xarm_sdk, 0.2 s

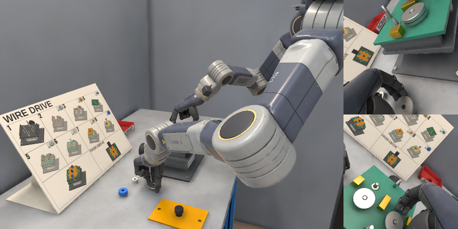R 458 -40 125, 0 1 -100, 100 9 0, 38, tips 15 19 124, 23 72 125, 6 72 125, -10 42 56, -22 42 51. L 490 163 16, 0 0 -100, -71 71 0, 34, tips 15 -21 125, 24 -70 126, 7 -70 126, -10 -40 66, -21 -39 60. Base. Camera 190 797 486, 34 -88 -33, -93 -35 0
right.set_servo_cartesian([457.6, -40.0, 125.2, 179.8, -0.6, 95.1])
right.set_gripper_position(337)
right.move_thumb(14.8, 19.1, 124.4)
right.move_index(23.4, 72.3, 125.5)
right.move_middle(6.4, 72.1, 125.2)
right.move_ring(-10.2, 41.6, 56.2)
right.move_little(-21.9, 41.9, 50.8)
left.set_servo_cartesian([490.2, 163.5, 15.6, 179.9, 0.0, -134.8])
left.set_gripper_position(303)
left.move_thumb(14.8, -20.8, 124.7)
left.move_index(24.1, -70.0, 125.9)
left.move_middle(6.6, -70.2, 125.7)
left.move_ring(-10.0, -40.3, 66.1)
left.move_little(-21.1, -39.1, 59.8)
base.move(0.0, 0.0, 0.0)

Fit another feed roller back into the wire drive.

right.set_servo_cartesian([458.6, -42.8, 154.4, 179.7, -0.7, 95.8])
right.set_gripper_position(341)
right.move_thumb(14.8, 19.8, 124.4)
right.move_index(23.4, 73.4, 125.5)
right.move_middle(6.4, 73.6, 125.2)
right.move_ring(-10.2, 40.6, 60.2)
right.move_little(-21.4, 40.4, 53.8)
left.set_servo_cartesian([490.0, 163.7, 15.4, 179.9, 0.0, -134.8])
left.set_gripper_position(144)
left.move_thumb(16.8, -42.6, 118.6)
left.move_index(23.0, -60.3, 122.9)
left.move_middle(5.5, -61.6, 122.1)
left.move_ring(-10.0, -40.3, 63.2)
left.move_little(-20.6, -39.1, 56.8)
